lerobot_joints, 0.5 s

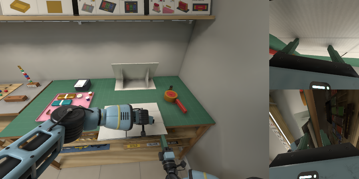R joints 35 38 -88 94 -72 -76 31, 421 -196 -8, 100 0 0, 0 0 -100, 39. L joints 87 -3 -108 69 46 -54 74, 542 -98 29, 51 -18 -84, 34 94 0, 99. Torso joints 489. Base. Camera 136 -5 624, 78 -4 -62, -6 -100 0
{"right_j1.pos": 35.5, "right_j2.pos": 38.1, "right_j3.pos": -87.5, "right_j4.pos": 94.2, "right_j5.pos": -72.1, "right_j6.pos": -76.2, "right_j7.pos": 31.3, "right_grip.pos": 36, "left_j1.pos": 87.3, "left_j2.pos": -2.6, "left_j3.pos": -108.4, "left_j4.pos": 68.8, "left_j5.pos": 45.6, "left_j6.pos": -53.6, "left_j7.pos": 73.6, "left_grip.pos": 90, "t1.pos": 488.9, "forward.pos": 0.0, "left.pos": 0.0, "turn_left.pos": 0.0}

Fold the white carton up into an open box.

{"right_j1.pos": 35.6, "right_j2.pos": 30.9, "right_j3.pos": -82.2, "right_j4.pos": 88.3, "right_j5.pos": -69.5, "right_j6.pos": -82.0, "right_j7.pos": 27.7, "right_grip.pos": 20, "left_j1.pos": 86.8, "left_j2.pos": -2.5, "left_j3.pos": -108.3, "left_j4.pos": 68.5, "left_j5.pos": 46.1, "left_j6.pos": -53.1, "left_j7.pos": 73.5, "left_grip.pos": 90, "t1.pos": 488.7, "forward.pos": 0.1, "left.pos": 0.1, "turn_left.pos": 0.0}
